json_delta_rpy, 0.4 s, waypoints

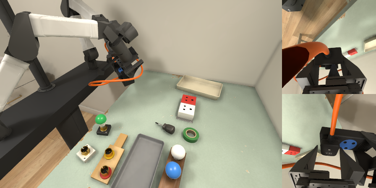R 403 138 155, 19 54 -82, -71 66 26, 70. L 322 208 143, 46 -32 -83, 70 70 12, 61. Camera 659 -426 466, -26 77 -59, 95 29 -3

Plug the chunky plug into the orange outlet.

{"right": {"position": {"x": -7.2, "y": -12.3, "z": 23.8}, "rotation": {"roll": 0.3, "pitch": 0.0, "yaw": 0.0}, "grip": 1.00}, "left": {"position": {"x": -4.4, "y": 1.6, "z": -4.1}, "rotation": {"roll": 0.6, "pitch": 1.5, "yaw": -0.2}, "grip": 0.68}}
